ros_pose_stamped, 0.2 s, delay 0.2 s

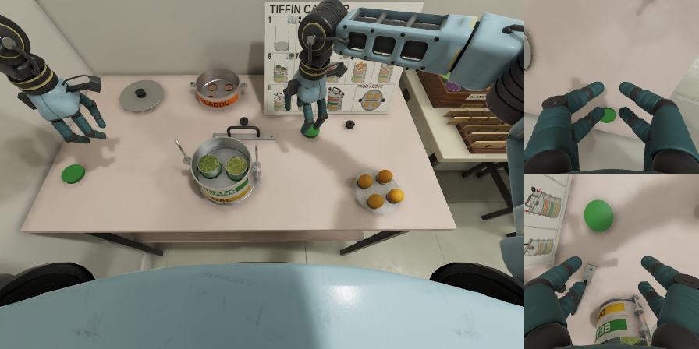R 518 -104 128, -1 0 -100, -91 -42 1, 70, tips 19 -43 131, 19 43 131, -19 43 131, -19 -44 131. L 443 400 161, 0 0 -100, -95 -32 0, 17, tips 18 17 131, 19 -17 131, -19 -17 131, -19 17 131. Base. Head 0 63. Camera 117 2 575, 45 0 -89, 0 -100 0
right_pose: {position: {x: 0.5181, y: -0.1041, z: 0.1284}, orientation: {x: 0.842, y: -0.539, z: -0.003, w: 0.001}}
right_gripper: {position: 0.0703}
right_thumb: {thumb_x: 0.0186, thumb_y: -0.0433, thumb_z: 0.1313}
right_index: {index_x: 0.0186, index_y: 0.0432, index_z: 0.1312}
right_middle: {middle_x: -0.0186, middle_y: 0.0434, middle_z: 0.1308}
right_ring: {ring_x: -0.0186, ring_y: -0.0436, ring_z: 0.1310}
left_pose: {position: {x: 0.4429, y: 0.4001, z: 0.1605}, orientation: {x: -0.811, y: 0.585, z: -0.001, w: 0.000}}
left_gripper: {position: 0.0173}
left_thumb: {thumb_x: 0.0183, thumb_y: 0.0168, thumb_z: 0.1314}
left_index: {index_x: 0.0186, index_y: -0.0167, index_z: 0.1308}
left_middle: {middle_x: -0.0186, middle_y: -0.0167, middle_z: 0.1309}
left_ring: {ring_x: -0.0186, ring_y: 0.0172, ring_z: 0.1311}
base: {forward: 0.0000, left: 0.0000, turn_left: 0.000}
head: {pan: 0.000, tilt: 1.098}

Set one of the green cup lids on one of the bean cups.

right_pose: {position: {x: 0.5593, y: -0.1658, z: 0.0816}, orientation: {x: 0.642, y: -0.767, z: -0.001, w: -0.001}}
right_gripper: {position: 0.0706}
right_thumb: {thumb_x: 0.0186, thumb_y: -0.0435, thumb_z: 0.1313}
right_index: {index_x: 0.0186, index_y: 0.0436, index_z: 0.1312}
right_middle: {middle_x: -0.0186, middle_y: 0.0437, middle_z: 0.1307}
right_ring: {ring_x: -0.0186, ring_y: -0.0440, ring_z: 0.1310}
left_pose: {position: {x: 0.4429, y: 0.4001, z: 0.1605}, orientation: {x: -0.811, y: 0.585, z: -0.001, w: 0.001}}
left_thumb: {thumb_x: 0.0184, thumb_y: 0.0167, thumb_z: 0.1315}
left_index: {index_x: 0.0186, index_y: -0.0168, index_z: 0.1307}
left_middle: {middle_x: -0.0186, middle_y: -0.0168, middle_z: 0.1308}
left_ring: {ring_x: -0.0186, ring_y: 0.0182, ring_z: 0.1311}
head: {pan: -0.001, tilt: 1.095}
